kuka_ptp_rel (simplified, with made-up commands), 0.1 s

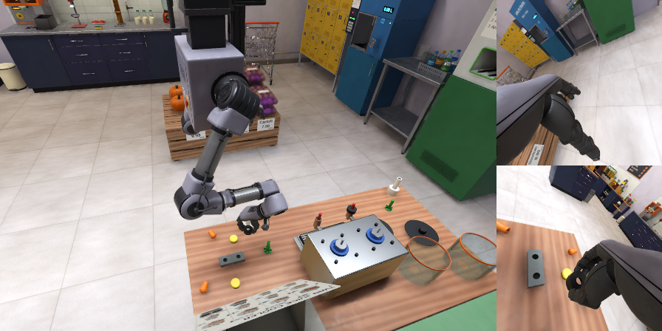R joints -39 14 122 40 -105 -127, 71 -268 134, 0 -1 -100, -72 69 0, 31, tips 14 23 124, 22 69 125, 5 69 125, -12 43 56, -28 40 51. L joints -21 7 133 -14 -81 33, 339 340 292, 0 0 -100, -87 -50 0, 96, tips 15 12 123, 26 -105 124, 5 -106 125, -16 -106 122, -40 -102 103. Torso joints 607. Base. Camera -174 -871 1038, 28 72 -64, 94 -34 3

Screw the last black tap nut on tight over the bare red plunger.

R: PTP_REL {A1 2.19, A2 4.91, A3 1.11, A4 6.44, A5 1.24, A6 5.49}
R: GRIP(15.9)
